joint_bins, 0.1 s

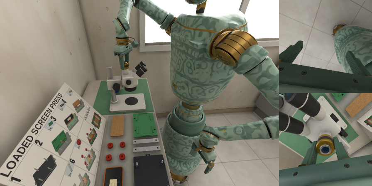R joints 135 18 -124 106 142 -76 133, 441 -76 1033, 0 0 -100, 67 74 0, 39. L joints -36 45 -15 116 40 -70 53, 137 337 624, 0 0 -100, 0 -100 0, 110. Torso joints 304. Base. Camera 536 637 1340, -20 -80 -57, -97 25 -2

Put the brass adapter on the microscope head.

127 128 129 128 128 127 126 67 128 128 128 128 128 128 128 255 128 128 128 128
